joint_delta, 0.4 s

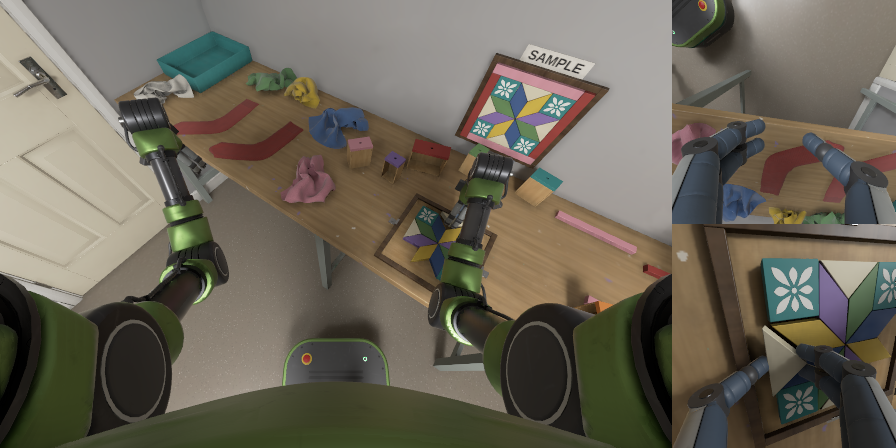R joints 19 17 100 -7 -95 -166, 526 -377 40, -24 16 -96, -78 55 29, 28, tips 0 -23 146, 12 21 146, -12 21 146. L joints 21 32 96 -14 -90 -144, 649 437 163, 16 -14 -98, 54 84 -3, 40, tips 0 29 145, 12 -28 146, -12 -28 147. Torso joints 598. Base. Head 0 60. Camera 101 0 747, 50 0 -87, 0 -100 0

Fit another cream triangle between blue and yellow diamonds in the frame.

R499490500500510503485t500510497i500493498m500492497 Lt500500500i500500500m500500500 B500500500 E501500
